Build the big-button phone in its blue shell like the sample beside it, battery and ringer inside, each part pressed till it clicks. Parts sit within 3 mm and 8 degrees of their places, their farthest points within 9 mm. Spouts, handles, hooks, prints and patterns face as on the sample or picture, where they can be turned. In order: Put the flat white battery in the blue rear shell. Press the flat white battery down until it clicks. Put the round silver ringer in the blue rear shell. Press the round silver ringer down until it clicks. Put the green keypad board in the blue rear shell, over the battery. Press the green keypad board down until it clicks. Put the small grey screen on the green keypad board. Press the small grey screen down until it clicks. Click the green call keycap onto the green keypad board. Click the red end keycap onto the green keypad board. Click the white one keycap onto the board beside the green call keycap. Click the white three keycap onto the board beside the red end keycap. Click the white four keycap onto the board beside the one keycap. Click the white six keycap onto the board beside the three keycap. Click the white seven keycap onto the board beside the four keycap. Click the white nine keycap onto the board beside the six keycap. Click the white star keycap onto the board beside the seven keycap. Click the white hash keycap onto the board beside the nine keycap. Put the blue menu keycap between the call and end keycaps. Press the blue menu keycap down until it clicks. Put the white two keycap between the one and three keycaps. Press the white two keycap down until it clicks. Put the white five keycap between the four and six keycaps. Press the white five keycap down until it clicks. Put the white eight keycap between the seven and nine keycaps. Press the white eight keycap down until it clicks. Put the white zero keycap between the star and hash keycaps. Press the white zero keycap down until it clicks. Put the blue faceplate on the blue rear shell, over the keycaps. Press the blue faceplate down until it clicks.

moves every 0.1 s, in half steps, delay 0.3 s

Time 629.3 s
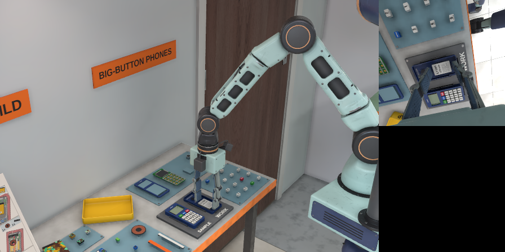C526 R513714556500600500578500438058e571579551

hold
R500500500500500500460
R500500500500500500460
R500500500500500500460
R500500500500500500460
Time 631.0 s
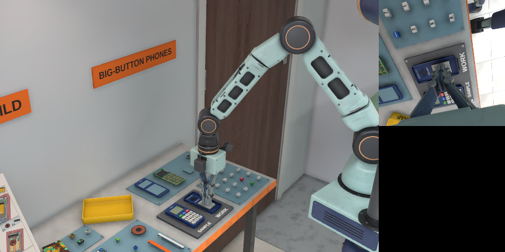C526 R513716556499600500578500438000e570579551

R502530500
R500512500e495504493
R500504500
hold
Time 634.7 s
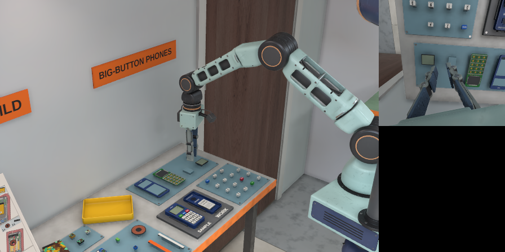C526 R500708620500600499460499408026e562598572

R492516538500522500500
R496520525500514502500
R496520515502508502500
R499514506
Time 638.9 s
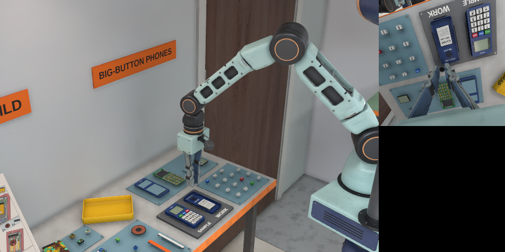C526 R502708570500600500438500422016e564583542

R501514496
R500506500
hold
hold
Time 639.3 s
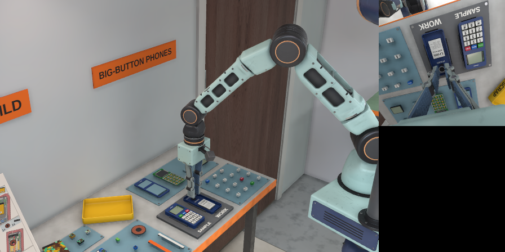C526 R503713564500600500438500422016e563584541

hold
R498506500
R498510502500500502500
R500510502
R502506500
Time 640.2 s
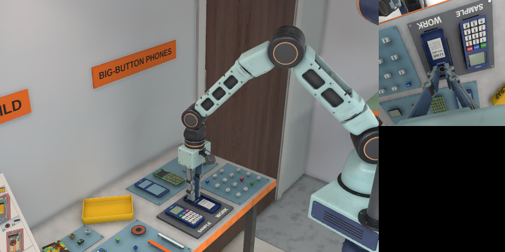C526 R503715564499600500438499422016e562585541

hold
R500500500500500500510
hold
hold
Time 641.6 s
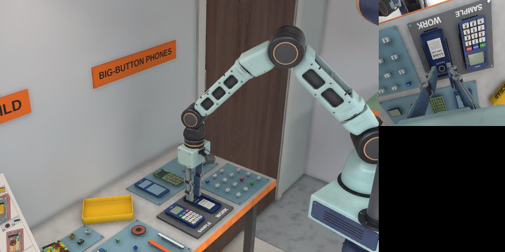C526 R502715564499600500438500422026e562584541

R500500500500500500474
hold
hold
hold
hold
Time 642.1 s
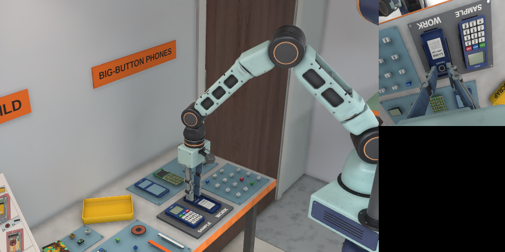C526 R502714564499600500438500422019e562584541

hold
hold
R500504500
R500508500
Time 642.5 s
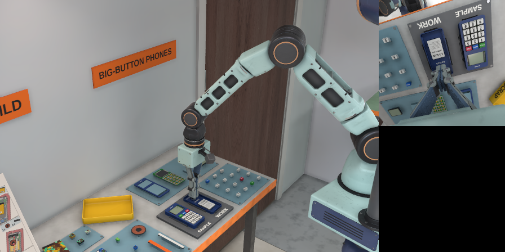C526 R502714564499600500438500422000e562584541

R500516500
R500520500
R500524500
R500532500
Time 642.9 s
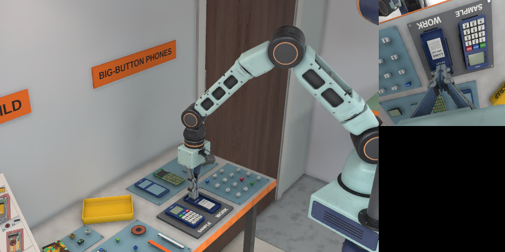C526 R502716564499600500438500422000e562585542

R500534498
R500532498
R500514500
R500498500
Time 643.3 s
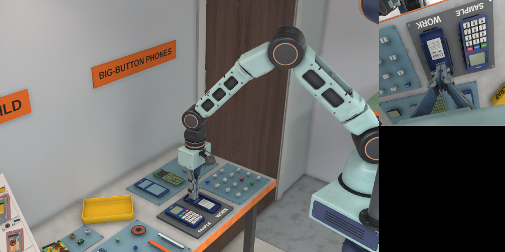C526 R502716564499600500438499422000e561585542

R498494500
R500494500
hold
hold
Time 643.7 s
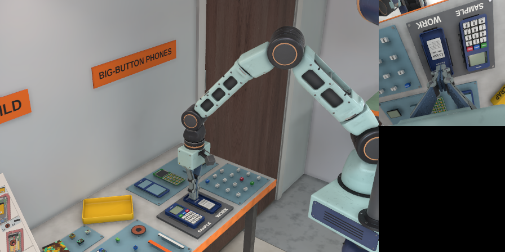C526 R502716564500600500438500422000e562585542

R498484500500500500540
R497468505500500500540
R488462516500500500540
R479472532500500500540
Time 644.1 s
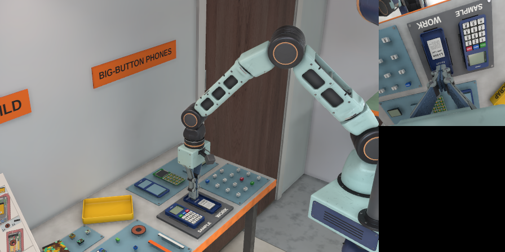C526 R502715564500600500438500422000e563584541

R468486550500500500537
R458496566
R453500570
R453502572
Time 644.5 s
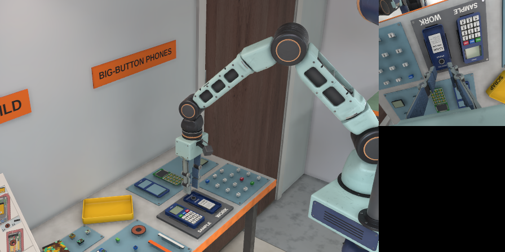C526 R499708569499600500438499422046e563584544

R455502570e469550533
R454504568
R462510555
R471518543
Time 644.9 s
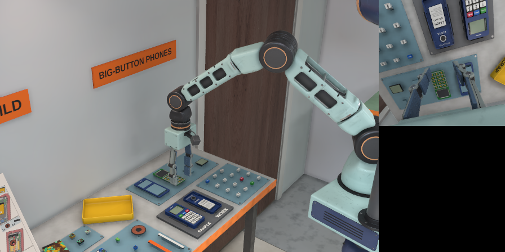C526 R489708584500600499438499422062e556594552

R482522527
R490522516
R495516505
R498510500
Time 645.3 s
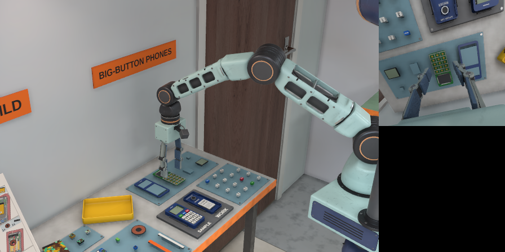C526 R481710596500600499438499422062e551604558

hold
hold
hold
R500506500
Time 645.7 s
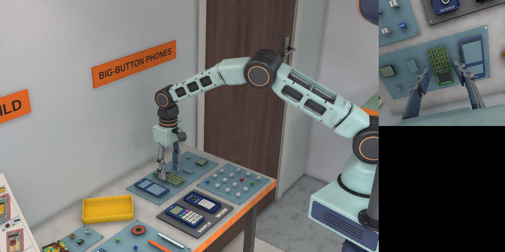C526 R481713597499600500438499422062e551606559

R500514500500500498500
R500514500
R500510500
R500506500
hold
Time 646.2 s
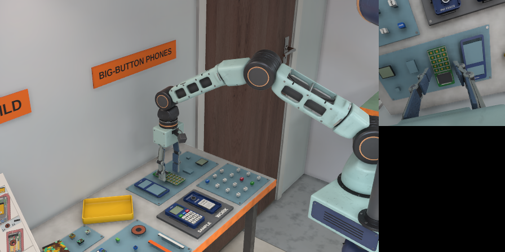C526 R481715597500600500438500422062e550608559

R500502500
hold
hold
hold
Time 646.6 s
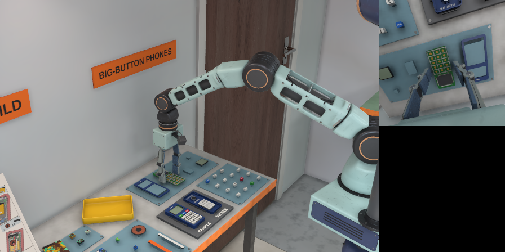C526 R481716597500600500438500422062e550608559

R500500500500500500485
hold
hold
hold
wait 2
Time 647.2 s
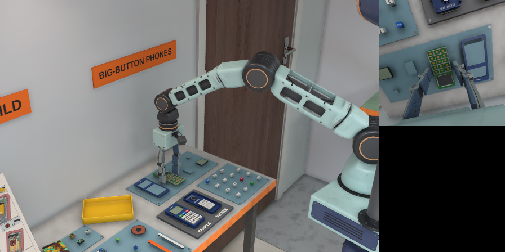C526 R481716597500600500438500422051e550608559

R500488500500500500494
R500470500
R509458491
R522460472
R536474450
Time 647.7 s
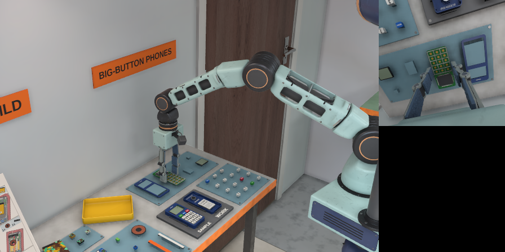C526 R481715597500600500438500422050e551606559

R552488431
R562496419
R565498415
R564500417
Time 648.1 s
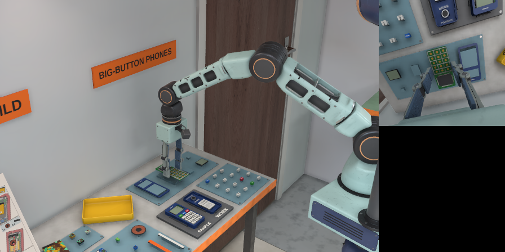C526 R486708589500600500438500422050e556594552

R564502417
R557504424
R547510440
R532518460
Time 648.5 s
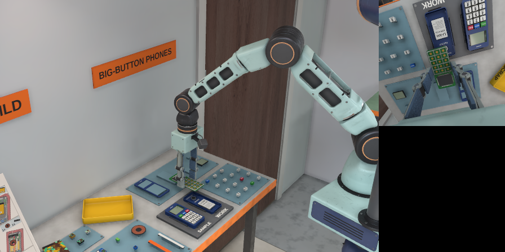C526 R500708571499600500438500422050e565582543

R518522475
R508520487
R503514495
R500506500
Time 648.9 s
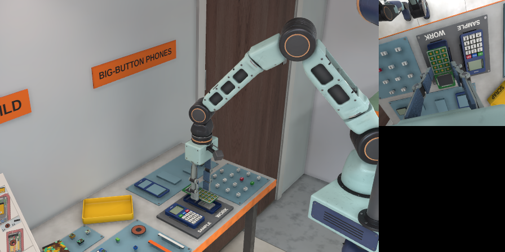C526 R509711559500600500438500422050e568579538

hold
hold
R500500500
hold
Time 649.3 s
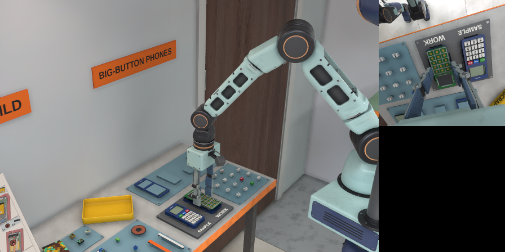C526 R510713558500600500438500422050e567580538

R500502500
R500504500502500500500
R500506500
R500506500
hold
R500502500
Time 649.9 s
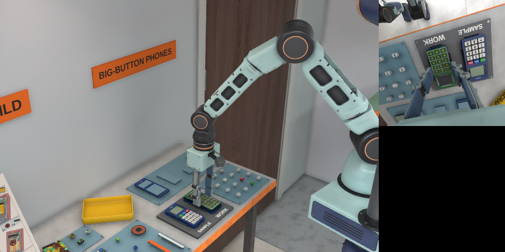C526 R510714558500600501438501422050e567580538

hold
hold
R500502500500500500511
hold
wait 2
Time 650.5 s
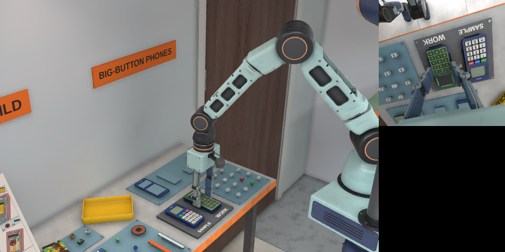C526 R510714558500600500438501422051e566580538

R500498500
R500494500
R500492500
R500494500
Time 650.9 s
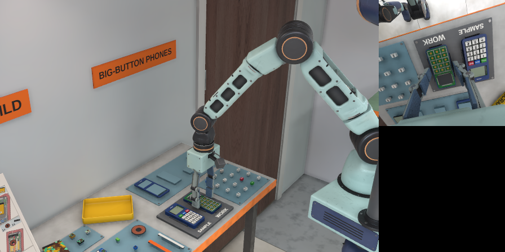C526 R510714558500600500438501422061e566580538

R500496500
hold
hold
hold
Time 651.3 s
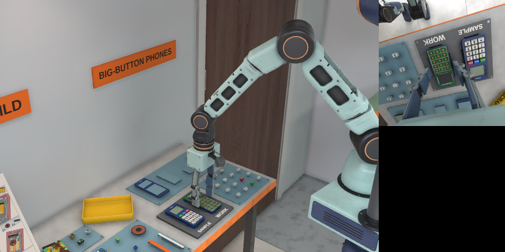C526 R510713558500600501438501422061e567580538

R500500500500500500460
R500500500500500500460
R500500500500500500460
R500500500500500500460
R500500500500500500460
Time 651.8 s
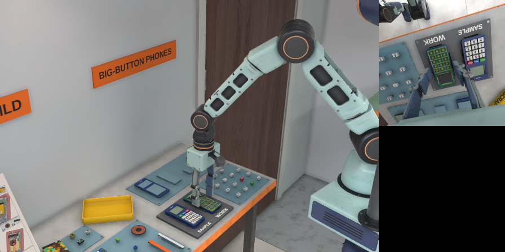C526 R510713558500600501438501422052e567580538

hold
hold
hold
R498502500
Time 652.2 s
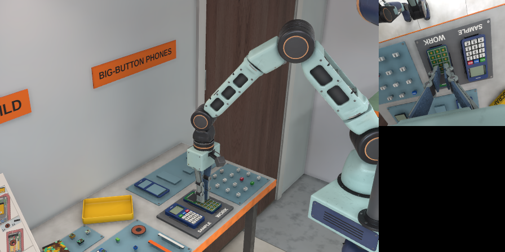C526 R510713558500600501438501422000e567580538

R496504503498500500500
R498512502
R500522502e488510498
R502526498
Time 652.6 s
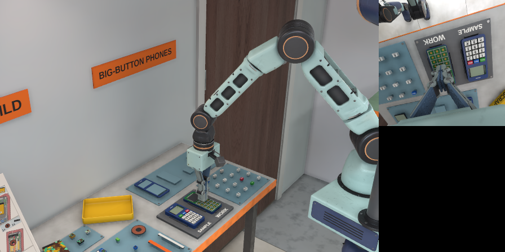C526 R509714558500600500438500422000e567580538

R502532498500500500500
R502538498
R502540498
R502528498
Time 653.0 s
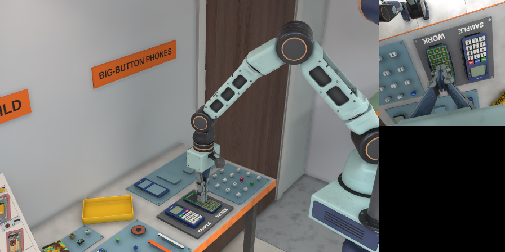C526 R509715559499600500438499422000e565581538

R500506498
R500494500
R500494500
hold
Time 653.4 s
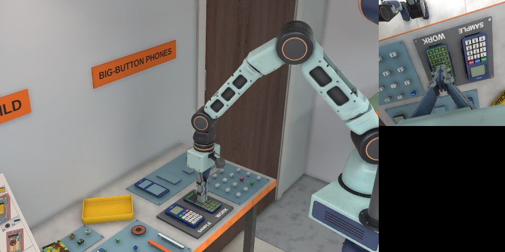C526 R509715559499600500438500422000e566581538

R500498500
hold
R500492500500500500540
R500480502500500500540
R500472512500500500540
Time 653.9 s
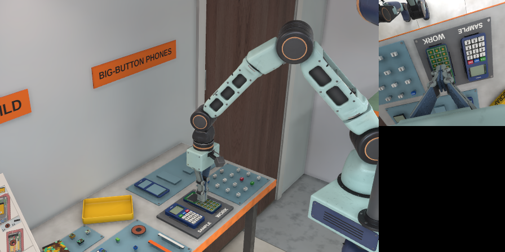C526 R509714559500600500438500422000e566580538

R501472530500500500540
R501484555500500500534
R501492579
R501498591
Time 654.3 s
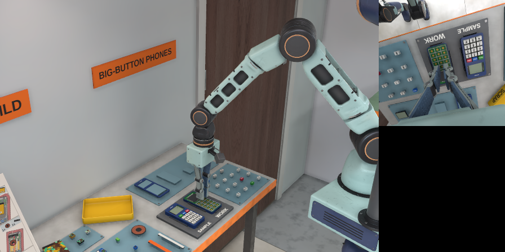C526 R509709560500600500438500422023e569578539

R501502597
R501502595
R501500595
R501500595
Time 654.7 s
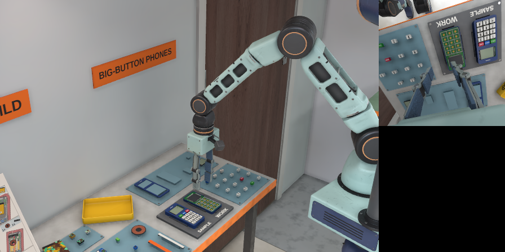C526 R510708575500600500438499422051e568579546

R501502595
R501502593
R501500595
R502504585
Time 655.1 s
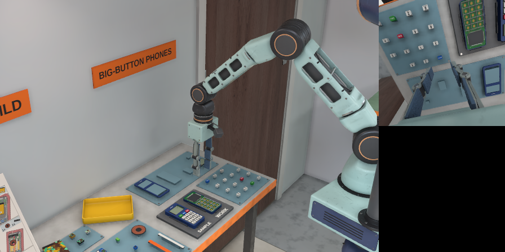C526 R510708598500600499438499422051e566586559

R501512569
R499520547
R501522528
R500518512
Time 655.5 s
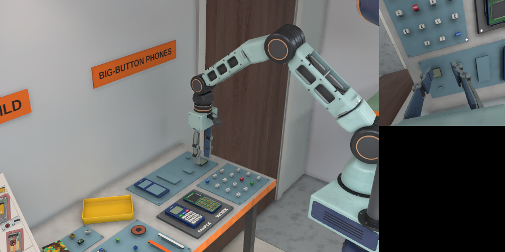C526 R510708616500600499438499422051e566591567

R499512504
R500506500
hold
hold
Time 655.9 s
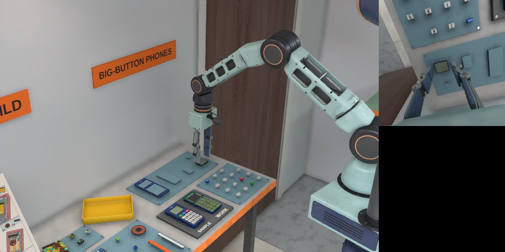C526 R510712623500600499438499422051e564596572

R500500500
hold
R500504500
R500510500
R500514500
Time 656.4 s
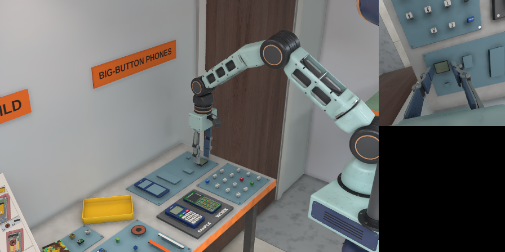C526 R510713623500600500438499422051e564596572

R500512500
R500508500
R500504500
R500502500
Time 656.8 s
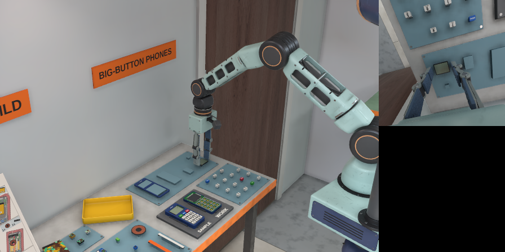C526 R510715623500600500438500422051e563597573

hold
hold
R500500500500500498485
hold
hold
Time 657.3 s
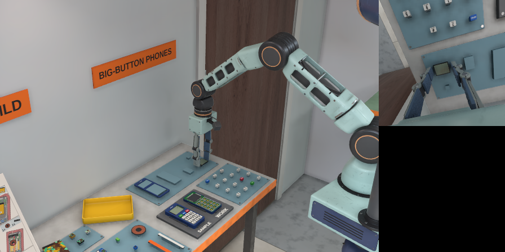C526 R510716623500600500438499422051e563597573

hold
R500500500500500500493
hold
R500490500
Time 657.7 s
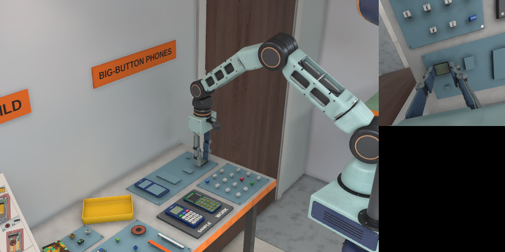C526 R510716623500600500438500422040e563598573

R500472500
R498462488
R497464466
R492474438
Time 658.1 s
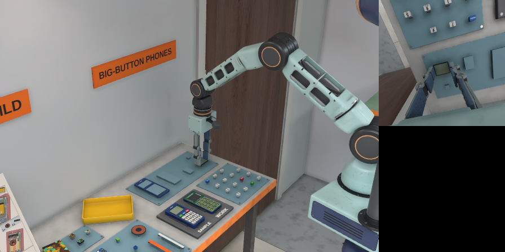C526 R510713623500600500438500422039e564596572

R488488415e499468445
R488498399e498470439
R487500393e501472441
R487500395e503476445
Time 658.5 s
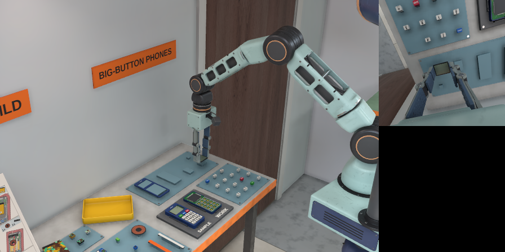C526 R509708611500600500438500422039e565589564

R487500397e504480447
R487500397
R489500394
R489504407
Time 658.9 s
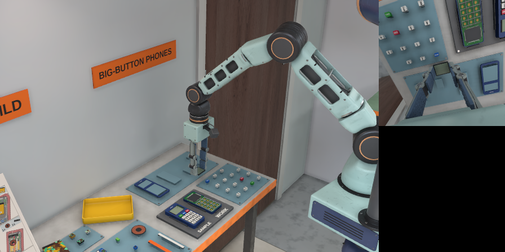C526 R506708588500600500438500422039e565584551

R492510426
R494516448
R497518470500500502500
R498516486
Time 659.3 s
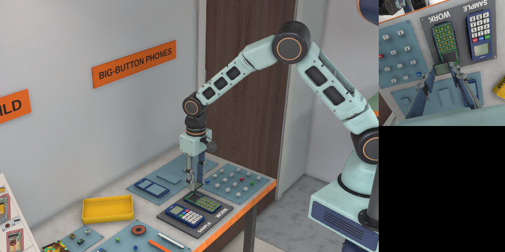C526 R504709568501600500438500422039e565582542

R499510494
hold
R500502500
hold
